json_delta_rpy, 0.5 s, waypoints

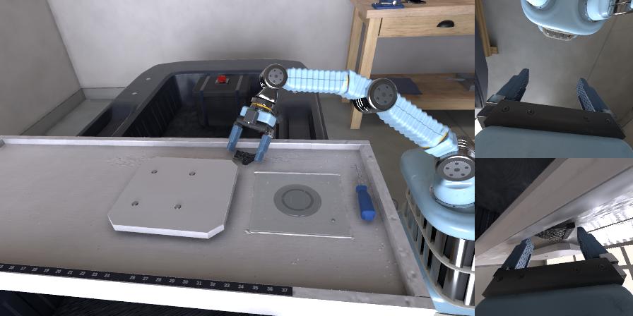R 217 -860 799, 58 -34 -74, 49 87 0, 88. L 311 -32 961, 0 0 -100, 0 100 0, 94. Camera 925 -758 1298, -80 -14 -59, -13 99 -7

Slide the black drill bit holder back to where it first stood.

{"right": {"position": {"x": 0.3, "y": -0.6, "z": 11.6}, "rotation": {"roll": 0.0, "pitch": 0.0, "yaw": -0.5}}, "left": {"position": {"x": -0.1, "y": 0.1, "z": 0.1}, "rotation": {"roll": -0.1, "pitch": -0.1, "yaw": 0.0}}}
